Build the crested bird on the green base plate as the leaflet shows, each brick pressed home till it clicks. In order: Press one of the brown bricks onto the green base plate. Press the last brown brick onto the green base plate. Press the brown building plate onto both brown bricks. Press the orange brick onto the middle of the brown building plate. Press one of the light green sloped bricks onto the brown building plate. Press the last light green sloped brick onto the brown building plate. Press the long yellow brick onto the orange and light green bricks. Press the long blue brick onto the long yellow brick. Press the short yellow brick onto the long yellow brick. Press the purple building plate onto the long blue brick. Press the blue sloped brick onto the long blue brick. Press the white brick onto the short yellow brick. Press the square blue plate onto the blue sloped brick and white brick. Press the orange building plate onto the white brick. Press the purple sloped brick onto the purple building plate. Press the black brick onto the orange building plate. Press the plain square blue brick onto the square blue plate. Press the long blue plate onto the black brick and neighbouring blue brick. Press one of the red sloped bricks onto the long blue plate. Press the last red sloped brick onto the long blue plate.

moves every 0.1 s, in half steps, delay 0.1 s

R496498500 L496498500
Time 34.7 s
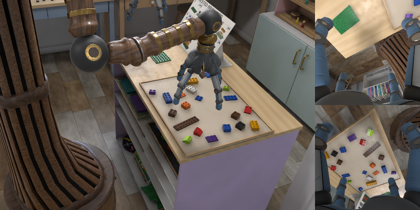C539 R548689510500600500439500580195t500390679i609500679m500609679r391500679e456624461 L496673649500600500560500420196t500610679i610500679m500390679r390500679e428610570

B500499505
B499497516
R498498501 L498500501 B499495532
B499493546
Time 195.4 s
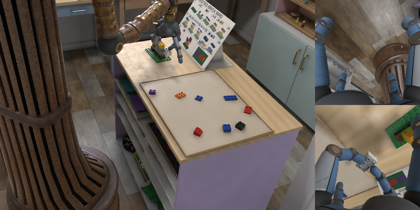C539 R521721645500600499584500554024t500478663i626500672m500522663r374500671e459669561 L330787697500600500586500551196t500610679i610500679m500390679r390500679e378663622

R478466605502512499500t500513490i497500501m500480485r503500502
R482472596500510500500
R485480584500508500500t500514489i497500502m500479484r504500502
R488494569
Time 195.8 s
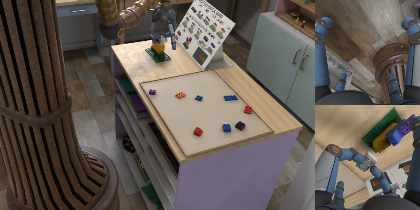C539 R517714668499600499588501547024t500478663i623500673m500522663r377500673e458662582 L330787698500600500586500551196t500610679i610500679m500390679r390500679e378663622

R489506553502502499500t500515489i497500502m500478483r503500502
R494516531502502499500
R497518512t500516488i497500501m500476482r503500501
R501516502
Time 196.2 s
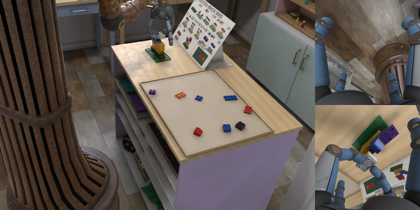C539 R515717679500600499589501545024t500478663i620500675m500522663r380500675e459657592 L330787698500600500586500551196t500610679i610500679m500390679r390500679e378663621

R501510497502500499500t500517487i497500501m500475481r503500501
hold
hold
hold
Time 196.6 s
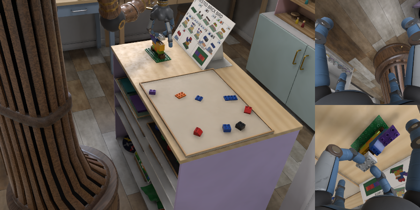C539 R515718679500600500589500545024t500478663i617500676m500522663r383500676e459657591 L330787697500600500586500551196t500610679i610500679m500390679r390500679e378663621

Ri498500501m500475480r502500501
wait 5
R501512497
R501524497
R499522498
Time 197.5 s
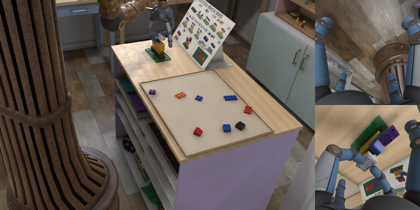C539 R515720679500600500589500545024t500478663i615500677m500522663r384500677e459657591 L330787698500600500586500551196t500610679i610500679m500390679r390500679e378663622

R498514501
R500510500
R499506498
R499506498
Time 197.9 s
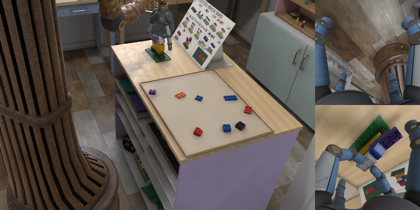C539 R515724679500600500589500545024t500478663i615500677m500522663r384500677e459658591 L330787698500600500586500551196t500610679i610500679m500390679r390500679e378663622

R501508497
R501512497
R500518496503500501500
R500524496
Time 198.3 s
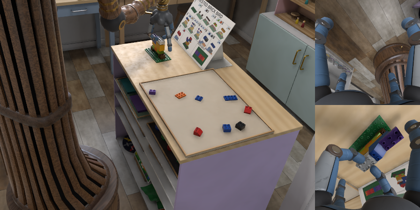C539 R515725679500600500589500545024t500478663i615500677m500523663r384500677e459657591 L330787697500600500586500551196t500610679i610500679m500390679r390500679e378663622

R502526495503500501500
R500526496
R500526496
hold
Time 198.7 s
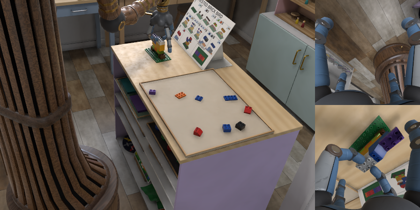C539 R515726679500600502589499545025t500478662i615500677m500523662r385500677e459658590 L330787697500600500586500551196t500610679i610500679m500390679r390500679e378663622

hold
R501516497t500508495m500486492
R500506496t500501500m500499500
R500500496t500499500m500501500
R500494496t500498500m500502500
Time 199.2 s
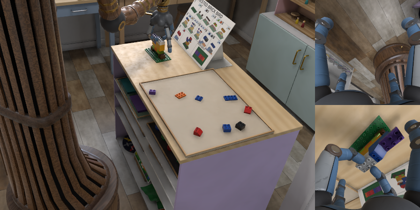C539 R515726679499600502589500545025t500478662i615500677m500523662r385500677e459658590 L330787697500600500586500551196t500610679i610500679m500390679r390500679e378663622

Rt500497500m500503500
Rt500495500i507500497m500505500r493500497
Rt500494501i516500491m500506501r482500490
Rt500495501i517500491r480500488
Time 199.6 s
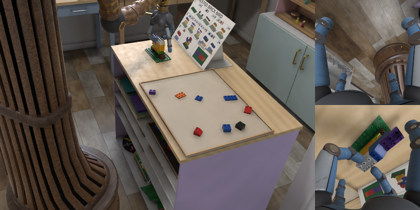C539 R515726679499600501589500545031t500475662i617500676m500526662r383500677e459658590 L330787698500600500586500551196t500610679i610500679m500390679r390500679e378663622

R502496499i516500490r482500488
R501488497i513500491r487500490
R500476496i512500491r490500493e495494509
R500462485i509500493r494500495
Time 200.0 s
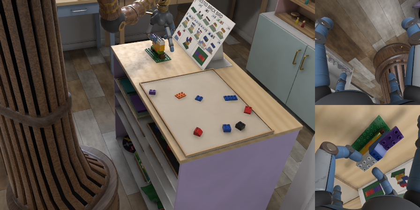C539 R515724679499600502589500545040t500470663i639500663m500530662r359500662e458658590 L330787698500600500586500551196t500610679i610500679m500390679r390500679e378663622

R500454471500498500500r496500497
R500466443500494500500
R503482415498490501500i501500499
R512502391498486501500
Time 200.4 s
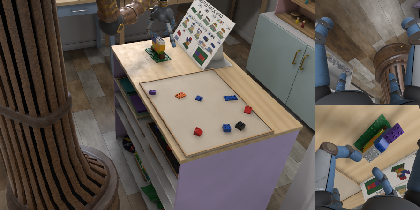C539 R515716673500600502588499547041t500470663i645500658m500530662r354500657e457661585 L330787698500600500586500551196t500610679i610500679m500390679r390500679e378663622

R520516381498484501500
R535524379498482501500
R545526383498480501500
R554526387498478501500
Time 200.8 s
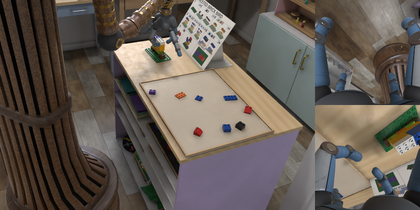C539 R521719645500600502581499559041t500470663i646500658m500530662r354500657e459669560 L330787697500600500586500551196t500610679i610500679m500390679r390500679e378663622

R560524391498476501500
R562522395498476501500
R564522396499478498500
R565522398499478498500
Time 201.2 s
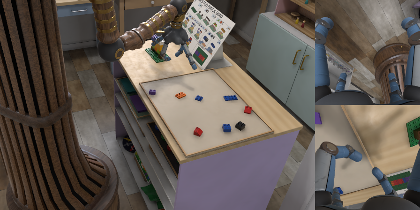C539 R532724624499600501570500571041t500470663i646500658m500530662r354500657e461671550 L330787697500600500586500551196t500610679i610500679m500390679r390500679e378663622

R567522397497478499500
R567524397499480498500
R564524400499482498500
R558522410499484498500
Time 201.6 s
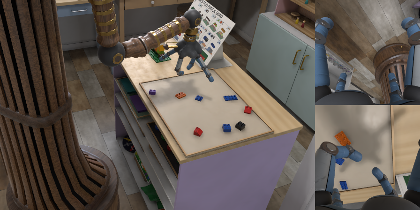C539 R547729601499600501557500582041t500470663i646500658m500530662r354500657e462672543 L330787697500600500586500551196t500610679i610500679m500390679r390500679e378663622

R553522423499488498500
R542520437499492498500
R530518451499494498500
R522518466
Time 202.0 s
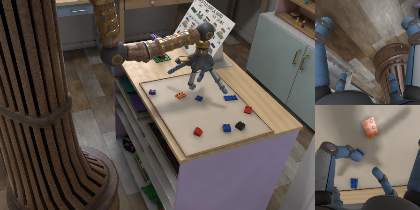C539 R559734584499600501548500588041t500470663i646500658m500530662r354500657e464671543 L330787697500600500586500551196t500610679i610500679m500390679r390500679e378663622

R514516478
R508512488499500498500
R500508496
hold
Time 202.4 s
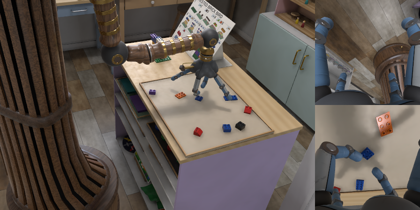C539 R563738578499600501547500588041t500470663i646500658m500530662r354500657e465671544 L330787697500600500586500551196t500610679i610500679m500390679r390500679e378663622

hold
hold
R499498498
R499500498
R499508498
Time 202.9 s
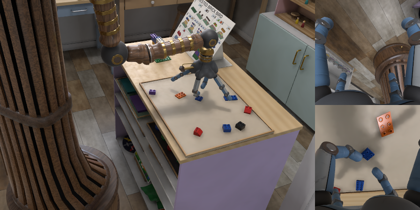C539 R563739578500600500547500588041t500470663i646500658m500530662r354500657e465671544 L330787697500600500586500551196t500610679i610500679m500390679r390500679e378663622

R499520498
R499530498500498500500
R499538498
R500534500
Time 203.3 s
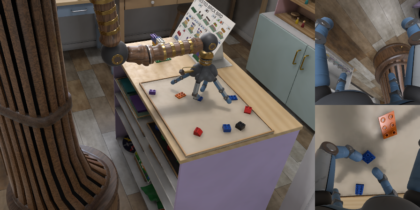C539 R563744578500600500546500589041t500470663i646500658m500530662r354500657e465671544 L330787697500600500586500551196t500610679i610500679m500390679r390500679e378663622

R497526499
R497516499t500502499i499500501m500497499r501500501
R499508498t500501500i500500499m500499500r501500500
Rt500503499i498500501m500496498r501500501
